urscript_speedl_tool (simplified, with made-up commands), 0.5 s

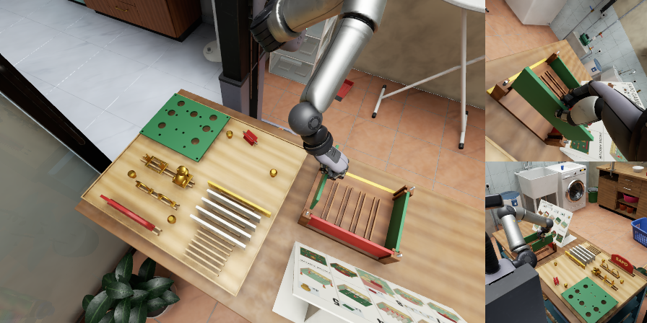R 210 583 285, -1 100 -3, 88 0 -47, 3, tips 13 31 105, 21 47 105, 4 47 106, -9 36 47. Base. Camera 748, -2 88 48, 100 3 0

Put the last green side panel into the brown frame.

speedl(in_tool([-0.001, 0.000, 0.011, -0.02, -0.01, 0.01]), a=5)
rq_move(255)
set_thumb([0.000, 0.000, 0.000])
set_index([0.000, 0.000, 0.000])
set_middle([0.000, 0.000, 0.000])
set_ring([0.000, 0.000, 0.000])
set_base([0.000, 0.000, 0.000])
